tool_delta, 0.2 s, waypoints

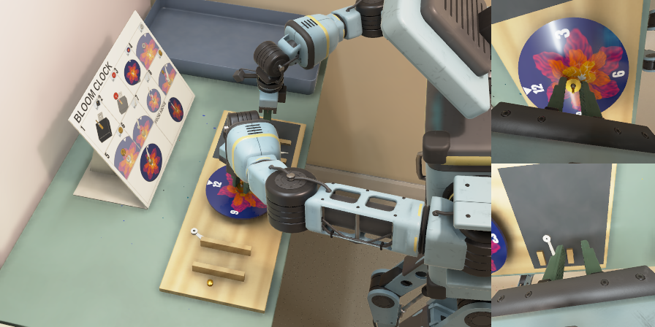R 92 1145 1203, 0 100 0, 8 0 100, 29. L 23 1169 984, 0 100 0, 78 0 -62, 24. Base. Camera 2031, 2 74 67, 100 -3 0

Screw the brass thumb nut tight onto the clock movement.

R500500501 L500500500500500603476 B500500500
